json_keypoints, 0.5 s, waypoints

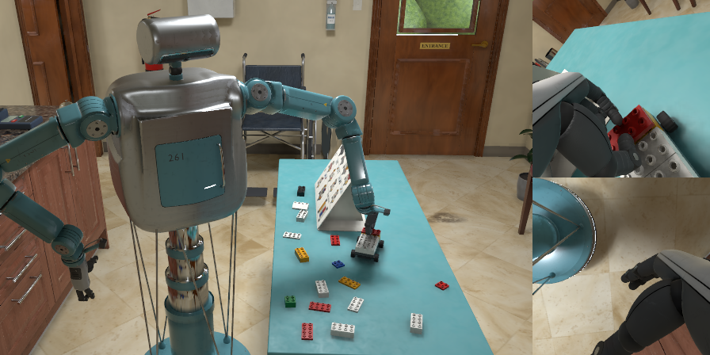R -4 -303 766, -73 41 -55, 45 -33 -83, 96, tips 15 -12 123, 21 106 124, 4 106 125. L 182 629 776, 0 1 -100, 63 -78 -1, 8, tips 18 -31 106, 18 -62 108, 6 -45 63. Base. Camera 1469 -447 1707, -82 42 -40, 46 89 0
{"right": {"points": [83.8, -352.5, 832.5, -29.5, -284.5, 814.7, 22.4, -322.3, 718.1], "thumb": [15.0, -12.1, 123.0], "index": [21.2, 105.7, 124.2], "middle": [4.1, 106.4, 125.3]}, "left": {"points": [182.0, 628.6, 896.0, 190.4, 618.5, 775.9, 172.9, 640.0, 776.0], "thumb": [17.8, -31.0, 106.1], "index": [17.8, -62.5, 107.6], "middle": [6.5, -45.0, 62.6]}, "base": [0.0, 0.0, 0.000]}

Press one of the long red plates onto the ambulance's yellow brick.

{"right": {"points": [84.0, -351.7, 832.7, -29.2, -283.7, 814.9, 22.6, -321.7, 718.3], "thumb": [15.0, -12.0, 123.1], "index": [21.2, 105.6, 124.3], "middle": [4.0, 106.3, 125.3]}, "left": {"points": [182.4, 628.3, 872.7, 188.3, 620.6, 752.7, 175.7, 636.2, 752.7], "thumb": [18.0, -38.3, 102.8], "index": [19.3, -53.4, 103.7], "middle": [6.5, -45.0, 62.1]}}
